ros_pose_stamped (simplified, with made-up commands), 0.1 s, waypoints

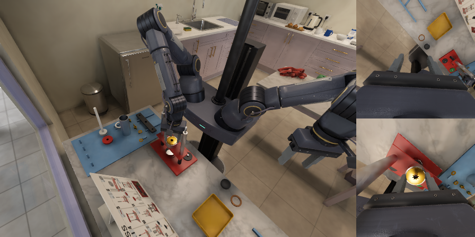R 358 20 139, 0 0 -100, 65 -76 0, 50. L 253 441 365, 0 0 -100, 65 -76 0, 63. Base. Camera 713 362 762, -53 -48 -70, -73 67 9
right_pose: {position: {x: 0.3581, y: 0.0199, z: 0.1387}, orientation: {x: -0.939, y: -0.345, z: -0.002, w: 0.000}}
right_gripper: {position: 0.0499}
left_pose: {position: {x: 0.2528, y: 0.4414, z: 0.3653}, orientation: {x: -0.939, y: -0.345, z: 0.001, w: 0.000}}
left_gripper: {position: 0.0631}
base: {forward: 0.0000, left: 0.0000, turn_left: 0.000}

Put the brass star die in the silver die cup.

right_pose: {position: {x: 0.3581, y: 0.0198, z: 0.1399}, orientation: {x: -0.937, y: -0.348, z: -0.001, w: -0.001}}
right_gripper: {position: 0.0629}
left_pose: {position: {x: 0.2523, y: 0.4415, z: 0.3649}, orientation: {x: -0.939, y: -0.345, z: -0.001, w: 0.002}}
base: {forward: 0.0005, left: 0.0004, turn_left: -0.001}
